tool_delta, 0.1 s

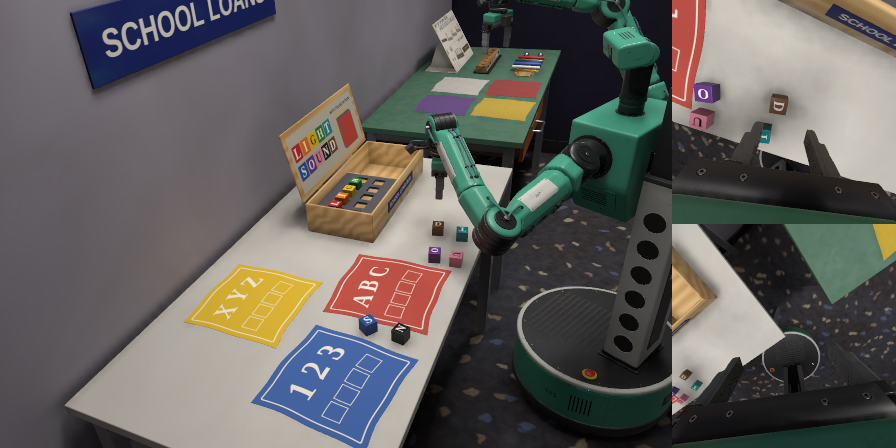R 539 529 2037, 0 100 0, 77 0 63, 110. L 262 814 1509, 0 100 0, 23 0 97, 54. Base. Camera 961, -4 52 86, 100 7 0

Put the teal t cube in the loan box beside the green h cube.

R500500500500500500500 L475487503501500497500 B500500500
